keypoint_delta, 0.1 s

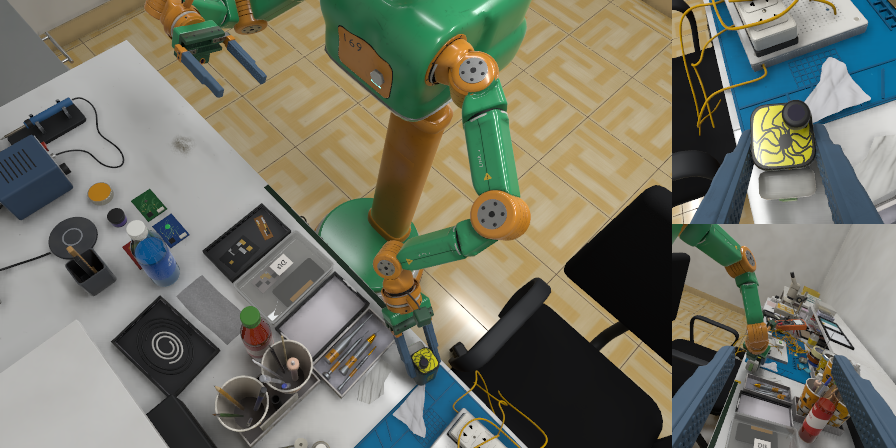R -138 679 621, 66 7 -75, -70 -32 -64, 80. L 202 985 222, 33 72 -61, -88 0 -47, 44. Camera 1030, 3 89 46, 100 -4 0

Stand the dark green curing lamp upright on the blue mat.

R500500500500500500500500500 L503492496505506510490506502
